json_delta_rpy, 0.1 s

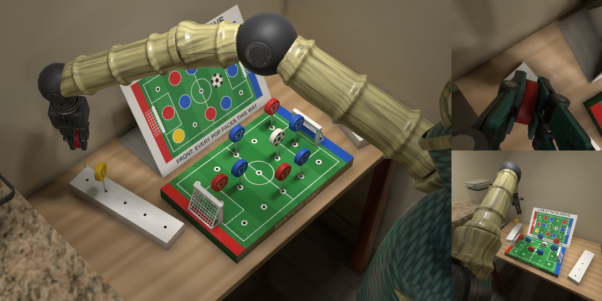R 972 12 194, 11 -16 -98, -82 -57 0, 14. Camera 10 686 1462, 39 -52 -76, -79 -61 0

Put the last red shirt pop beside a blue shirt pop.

{"arm": {"position": {"x": -12.2, "y": -11.3, "z": 14.6}, "rotation": {"roll": -0.2, "pitch": 0.4, "yaw": -2.3}, "grip": 0.10}}
